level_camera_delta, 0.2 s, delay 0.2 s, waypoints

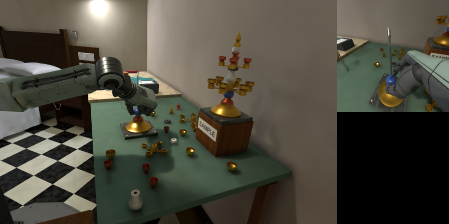R -104 279 700, -25 82 52, 91 1 41, 16, tips 20 31 148, 20 79 150, 8 54 76, -14 52 67. Base. Camera 366, 2 37 93, 100 -5 0

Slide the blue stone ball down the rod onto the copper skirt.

R500502500501500498485t502519495i503483495m500500500r500500500 B500500500
